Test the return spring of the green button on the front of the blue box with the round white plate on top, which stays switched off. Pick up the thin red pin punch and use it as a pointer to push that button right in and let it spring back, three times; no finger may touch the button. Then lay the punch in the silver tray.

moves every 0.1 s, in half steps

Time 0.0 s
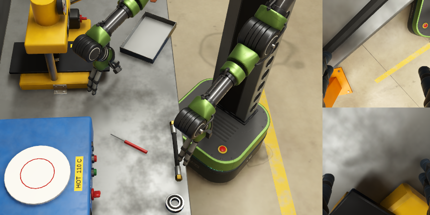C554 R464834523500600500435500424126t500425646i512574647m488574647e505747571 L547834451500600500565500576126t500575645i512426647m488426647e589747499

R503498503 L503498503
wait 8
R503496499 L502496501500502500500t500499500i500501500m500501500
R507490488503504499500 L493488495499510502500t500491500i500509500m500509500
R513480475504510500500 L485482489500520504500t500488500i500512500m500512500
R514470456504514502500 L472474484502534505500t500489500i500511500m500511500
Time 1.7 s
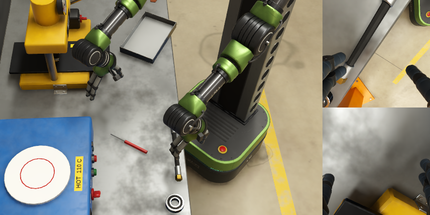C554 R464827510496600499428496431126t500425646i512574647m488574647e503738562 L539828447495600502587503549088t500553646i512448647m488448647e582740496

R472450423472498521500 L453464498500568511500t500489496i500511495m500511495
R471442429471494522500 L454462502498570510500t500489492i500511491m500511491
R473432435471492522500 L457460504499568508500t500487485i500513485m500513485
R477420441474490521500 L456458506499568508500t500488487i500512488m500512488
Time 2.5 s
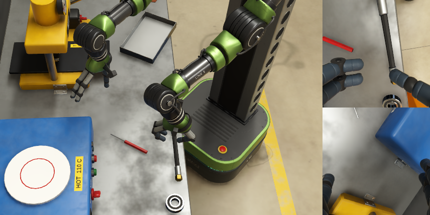C554 R455805487474591468439459432126t500425646i512574647m488574647e509744565 L523816447490599509596512473033t500525629i512476630m488476630e577740502

R490406463473490523500 L461452510498570506500t500496498i500503499m500503499
R492404466474490521500 L461452510496570505500t500490496i500508498m500508498
R494400467475490522500 L460452512496568505500t500498500i500502500m500502500
R497400471476492520500 L460452512496568505500t500503502i500499501m500499501
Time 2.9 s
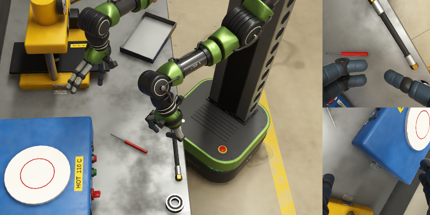C554 R453789480466581453449442437126t500425646i512574647m488574647e511748567 L516808448491599512577514438021t500519627i512481629m488481629e576743506

R498400473476492520500 L461452510496568505500
R499402476477492519500 L461450510496570505500
R500406478477492519500 L462450512495570502500
R501414483482492516500 L464450513495570502500
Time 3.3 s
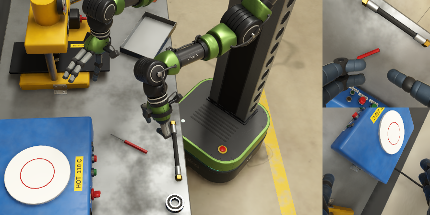C554 R453773475460570441459429443126t500425646i512574647m488574647e513749567 L509800449494599513547514413028t500524629i512478630m488478630e575744509

R503422488486494513500 L463450515493568501500
R503434493490496509500 L463450515492568503500
R504448495493496506500 L463450515490570502500
R503468497 L463450515490570502500
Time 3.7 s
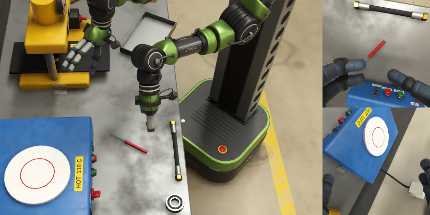C554 R453761473458564435465423447126t500425646i512574647m488574647e513748566 L503792452498599510510511401028t500524629i512478630m488478630e575745511

L463450515490570502500
L463452515490566502500
L466454514490562502500
L470458514490556502500
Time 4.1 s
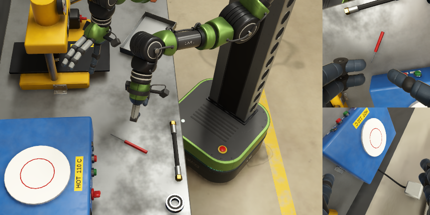C554 R453759473458563435466422447126t500425646i512574647m488574647e513748566 L497785454500600505472505404028t500524629i512478630m488478630e574745513

L476462511490550502500
L480470511493542501500
L485476509493532501500
L491484507496520500500
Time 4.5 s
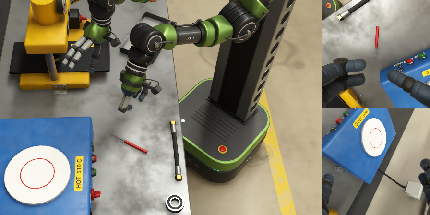C554 R453759473458563435466422447126t500425646i512574647m488574647e513748566 L493779455500600501448501415028t500524629i512478630m488478630e574745514

hold
L501496503500504500500
hold
R503498503499500502500
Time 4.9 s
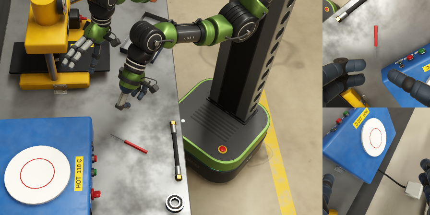C554 R453759473458563435466422447126t500425646i512574647m488574647e513748566 L492779456500600500444500417028t500524629i512478630m488478630e574745514

hold
hold
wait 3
R504496502 L504498502
hold
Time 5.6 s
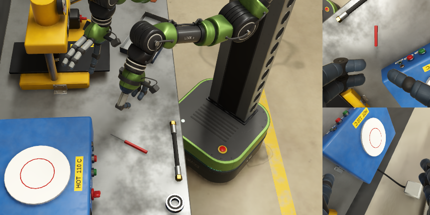C554 R453759473458563434466422447126t500425646i512574647m488574647e513748566 L492779456500600500444500417028t500524629i512478630m488478630e574745514

hold
hold
R503498503
R503504503 L503504503
R503514503e496512498 L503512503e499512497
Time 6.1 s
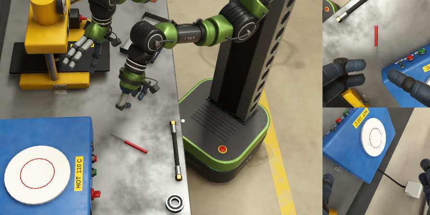C554 R453759473458562434466422447126t500425646i512574647m488574647e513748566 L492779456500600500444500417028t500524629i512478630m488478630e574746514

R504526502e497526497 L504526502e497526497
R504540502e497540497 L504540502e497540497
R502550501e497548497 L502552501e497548497
R502562501e498554499 L502562501e499552497
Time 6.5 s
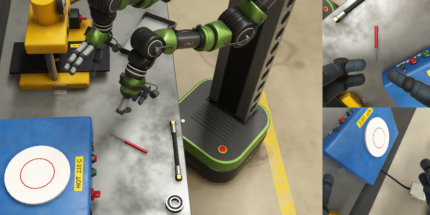C554 R453766473458563434466422447126t500425646i512574647m488574647e513754566 L492786456500600500444500417028t500524629i512478630m488478630e574752514

R502564501e498556499 L502564501e499554497
R501564503e498556499 L504562502e499554497
R503558503e498554499 L504558502e499554497
R503556503e498554499 L503556503e499552497
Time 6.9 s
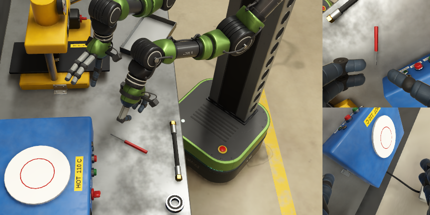C554 R453777473458563435466422447126t500425646i512574647m488574647e513764567 L493796456500600500444500417028t500524629i512478630m488478630e574761514

R504552502e497550497 L501552503e497550497
R502552501e497550497 L501552503e497550497
R502550501e497550497 L502550501e497550497
R502552501e497550497 L502552501e497552497
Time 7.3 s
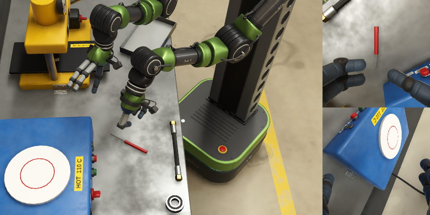C554 R453786473458563434466422447126t500425646i512574647m488574647e514773567 L492805456500600500444500417028t500524629i512478630m488478630e574770514

R502552501e497552497 L502554501e497552497
R502554501e497552497 L502554501e497552497
R502554501e497552497 L504554502e497552497
R503552503e496552498 L504552502e497552497
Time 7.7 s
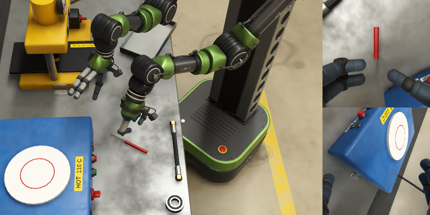C554 R453795473458563434466422447126t500425646i512574647m488574647e513782567 L492815456500600500444500417028t500524629i512478630m488478630e574779514

R503552503e498552499 L504552502e499552497
R503552503e498552499 L502552501e497550497
R502552501e497550497 L502552501e497550497
R502552501e497550497 L502552501e497550497
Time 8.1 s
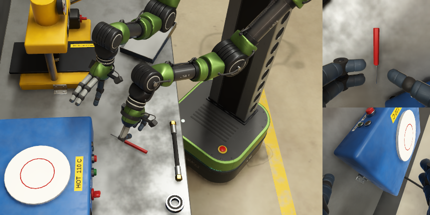C554 R453804473458563434466422447126t500425646i512574647m488574647e513791567 L493823456500600500444500417028t500524629i512478630m488478630e574788514

R502548501e497550497 L501548503e497550497
R502542501e496548494 L501542503e495550496
R502530501e496538494 L501530503e495540496
hold
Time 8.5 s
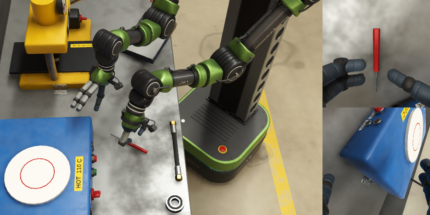C554 R453811473458563435466422447126t500425646i512574647m488574647e513799566 L492830456500600500444500417028t500524629i512478630m488478630e574797514

L502506501
hold
R503500503
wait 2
R502500501
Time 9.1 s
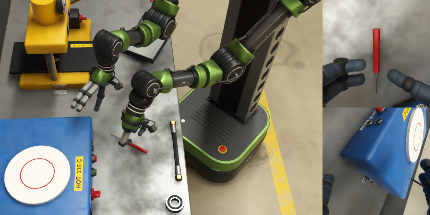C554 R453811474458563434466422447126t500425646i512574647m488574647e513801566 L492831456500600500444500417028t500524629i512478630m488478630e574798514

L504504502
L506520500
L506538500
L506554500
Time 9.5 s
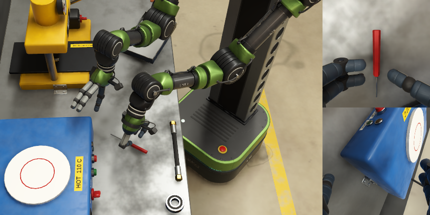C554 R453811473458562434466422447126t500425646i512574647m488574647e513801566 L493835456500600500444500417028t500524629i512478630m488478630e574799514

L504560500
L504556502500498500500
L502546501
L502534501
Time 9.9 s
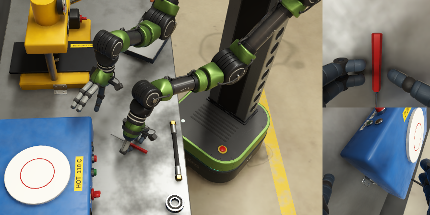C554 R453811473458563434466422447126t500425646i512574647m488574647e513801566 L493844455500600500445500417028t500524629i512478630m488478630e576800515

L504522502
L504512502
L503508503
hold
Lt500501501
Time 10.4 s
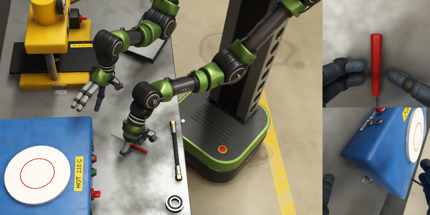C554 R453811474458562434466422447126t500425646i512574647m488574647e513801566 L493845455500600499445499417028t500523628i512478630m488478630e576801515

Lt500501502
Lt500499502i500502500m500502500
L503502503t500497501i500505500m500505500
L503498503t500496501
L505498504t500496500i500505500m500505500
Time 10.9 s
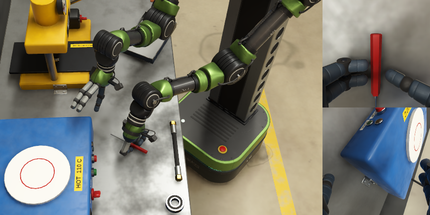C554 R453812473458563434466422447126t500425646i512574647m488574647e513801566 L493845455500600499445499417020t500520629i512482630m488482630e576801515

Lt500496501i500505500m500505500
Lt500496500i500505500m500505500
Lt500496500i500505500m500505500
L502498501t500495500i500505500m500505500
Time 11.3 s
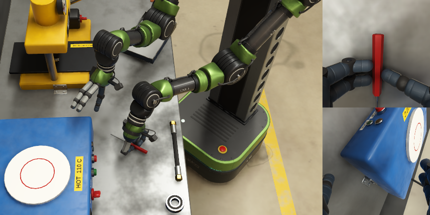C554 R453811473458563434466422447126t500425646i512574647m488574647e513801566 L493845456500600500445500417010t500515629i512488631m488488630e576801515

Li500500501m500505500
Lt500501500i500499500m500505500
Lt500499499i500503499m500501499
Lt500496498i500504498m500502498
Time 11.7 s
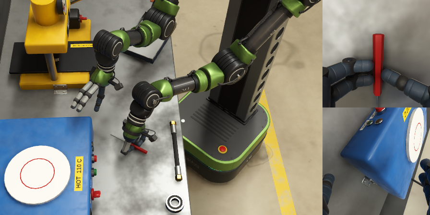C554 R453811473458563434466422447126t500425646i512574647m488574647e513801566 L493845455500600500445500417008t500515629i512488631m488490630e576801515

hold
hold
L503490499499498502500
L502480496498496504500
L500464489498492506500i500503499
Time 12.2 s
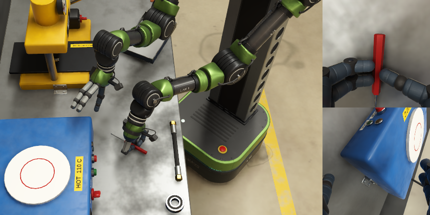C554 R453812473458563434466422447126t500425646i512574647m488574647e513801566 L493843455499600500446499416006t500513629i512489630m488490630e576801515

L497446481498488510500i500503499m500503499
L498430464495482513500t500497498
L500424448489474515500t500496498i500504499m500504498
L506440420479464513500i500504498m500505497
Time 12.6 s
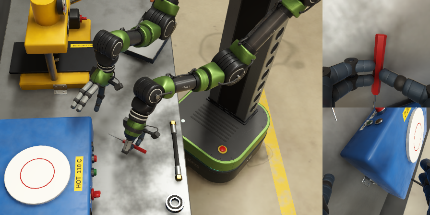C554 R453811473458563434466422447126t500425646i512574647m488574647e513801566 L492833448492600495456492410004t500512628i512490631m488490631e575799513

L513462397474454511500t500495498
L516478385472452510500i500505498m500506497
L518484386471454512500t500495497i500505497
L517494399475460513500t500494497i500506496m500507496
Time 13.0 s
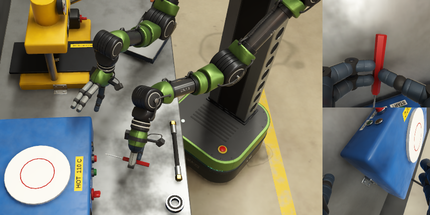C554 R453812473458563435466422447126t500425646i512574647m488574647e513801566 L494829430490597478482477404003t500511628i512490631m488490631e573794509

L517506414477468512500m500508495
L509520438483476510500
L504530460486486507500t500494497i500507496m500509495
L500524480491492505500
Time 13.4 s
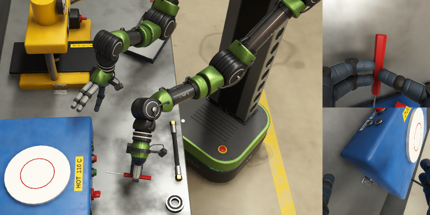C554 R453811473458563435466422447126t500425646i512574647m488574647e513801566 L495832419488594468496467406003t500511628i512490631m488491631e573791505

Lt500493497i500508495m500510494
L501502498
Lt500492496i500509494m500510493
hold
Lt500491495i500510493m500511492
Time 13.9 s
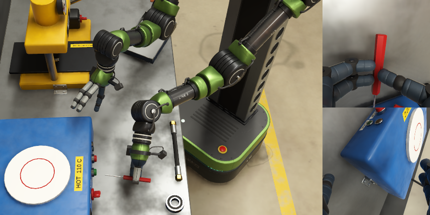C554 R453811473458563434466422447126t500425646i512574647m488574647e513801566 L495834418488593467497466406003t500511628i512490631m488491631e572791505

L498496506
L490492509
L478490510t500490495i500511493m500513491
L472490510
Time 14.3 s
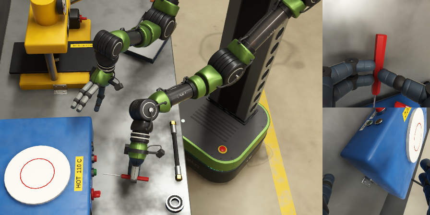C554 R453811473458563435466422447126t500425646i512574647m488574647e513801566 L493833419488593467497466406003t500510628i512490631m488491631e571790505

L470492509
L471492507t500489494i500512492m500514490
L476492505
L481494503t500488493i500513491m500515489
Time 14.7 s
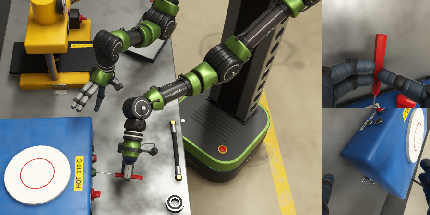C554 R453812473458563434466422447126t500425646i512574647m488574647e513801566 L488832420488594467497466406003t500510628i512490631m488491631e567785505

L488496502
hold
Lt500487492i500514490m500516488
hold
hold
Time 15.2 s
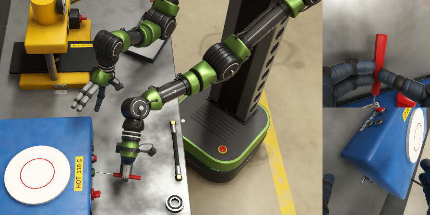C554 R453811473458563434466422447126t500425646i512574647m488574647e513801566 L487832420488594467497466406002t500510627i512490631m488491631e566782504

L507496503
L514496504
L521498502
L521498502t500488493
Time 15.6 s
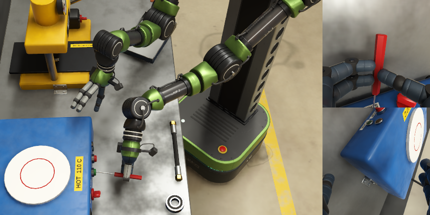C554 R453812473458563435466422447126t500425646i512574647m488574647e513801566 L488832420488593467497466406002t500510627i512490631m488491631e567785505

L519500501
L510500502
L499496502
L488496502
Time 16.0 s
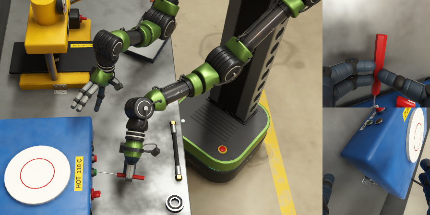C554 R453811473458563434466422447126t500425646i512574647m488574647e513801566 L490832420488593467497466406002t500510627i512490631m488491631e568786505

L483494504
L483494504
L490496504
hold
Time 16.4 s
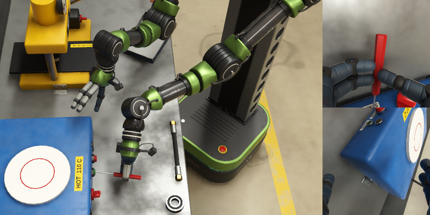C554 R453812473458563434466422447126t500425646i512574647m488574647e513801566 L487832420488593467497466406002t500510627i512490631m488491631e566783504

Lt500488494m500516487
L501496503
L507498503
L514498502
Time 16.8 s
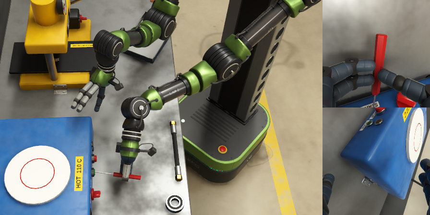C554 R453811473458563435466422447126t500425646i512574647m488574647e513801566 L487832420488593467497466406002t500510628i512491631m488491631e566783504

L521500502
L522498500
hold
hold
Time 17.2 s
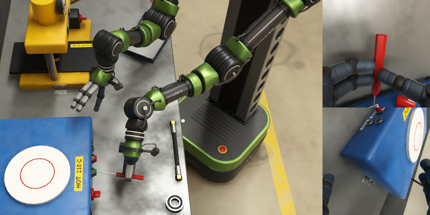C554 R453812474458563435466422447126t500425646i512574647m488574647e513801566 L490832420488593467497466406002t500510628i512491631m488491631e568786505

L498496504t500489495m500517486
R502498501 L490496504
L483496504
L483494504
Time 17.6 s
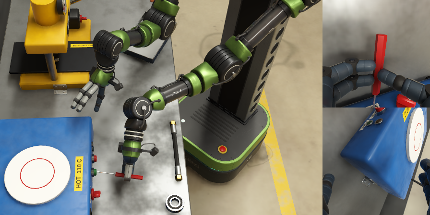C554 R453812473458563434466422447126t500425646i512574647m488574647e513801566 L488832420488593467497466406002t500510628i512491631m488491631e567785505

L488496502
hold
hold
L501496503
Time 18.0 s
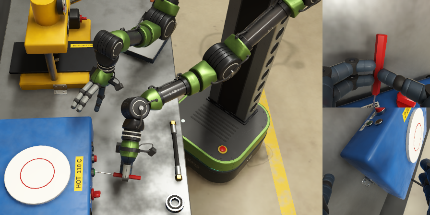C554 R453811473458562434467422447126t500425646i512574647m488574647e513801566 L487832420488594467497466406002t500510628i512491631m488491631e566782504

L507498503
R501498503 L516498503
L528500501
L537500500
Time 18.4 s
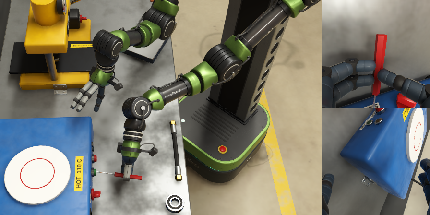C554 R453811473458563435466422447126t500425646i512574647m488574647e513801566 L488832420487593467497466406002t500510628i512491631m488491631e568785505

L541502500
R502498501 L541502500t500489496i500515489m500517485
L532502501
L523500501
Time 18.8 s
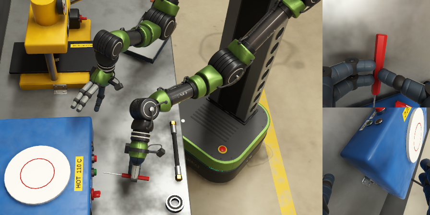C554 R453811473458563434466422447126t500425646i512574647m488574647e513801566 L494833420488593467497466406002t500510628i512491631m488491631e572791506

hold
L508498501
hold
hold
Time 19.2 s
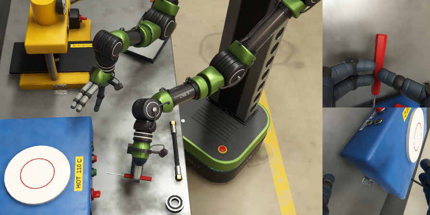C554 R453811473458563434466422447126t500425646i512574647m488574647e513801566 L496833419488593467497466406002t500510628i512491631m488491631e573793506

hold
hold
R504494502 L501492503
R504484502e498484499 L501484503e497480497
R502470501e498470499 L501470503e497466497
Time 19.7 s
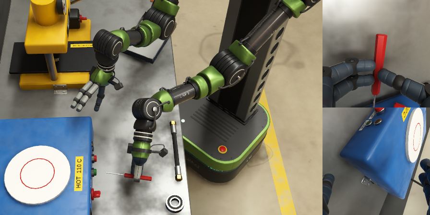C554 R453810473458563435466422447126t500425646i512574647m488574647e513800566 L496832419488593467497466406002t500510628i512491631m488491631e573792506

R501456503e498454499 L504456502e497452497
R501446503e496446498 L504446502t500490496m500518484e497444497
R503436503e495440496 L504436502e497440497
R502432501e496438494 L501432503e495438496
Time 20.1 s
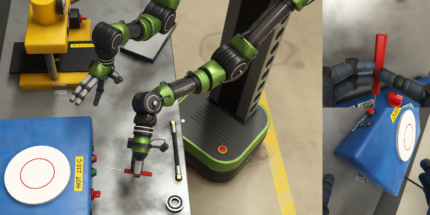C554 R453801473458563434466422447126t500425646i512574647m488574647e513793566 L496823419488593467497466406002t500510628i512491631m488491631e573785506

R502436501e495440496 L501434503e495438496
R502440501e497442497 L501440503e495440496
R501446503e498444499 L504444502e497442497
R501446503e496444498 L504444502e497440497
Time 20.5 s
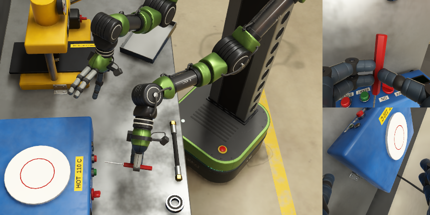C554 R453792473458562434466422447126t500425646i512574647m488574647e513783566 L496813419488593467497466406002t500510628i512491631m488491631e573776506

R501444503e496442498 L504442502e497440497
R504444502e498442499 L501444503e497440497
R504446502e498444499 L501446503e497440497
R504444502e497444497 L501446503e497440497
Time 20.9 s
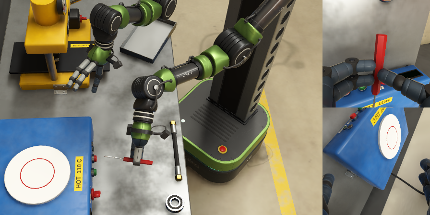C554 R453783473458563434466422447126t500425646i512574647m488574647e513774566 L496805419488593467497466406002t500510628i512491631m488491631e573767506

R501446503e496444498 L504446502e497440497
R501444503e496442498 L504444502e497440497
R501444503e496442498 L504442502e497438497
R502444501e497442497 L503442503e497438497
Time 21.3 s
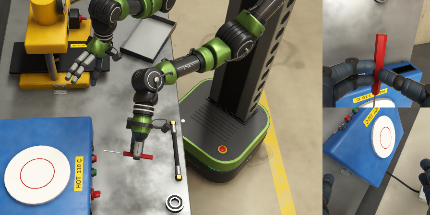C554 R453774473458563434466422447126t500425646i512574647m488574647e513766566 L496796419488593467497466406002t500510628i512491631m488491631e573758506

R502444501e497442497 L501442503e495438496
R502446501e497444497 L501446503t500491497i500515488m500518483e495440496
R503446503e497444497 L502446501e495440496
R503444503e496444498 L504444502e497440497
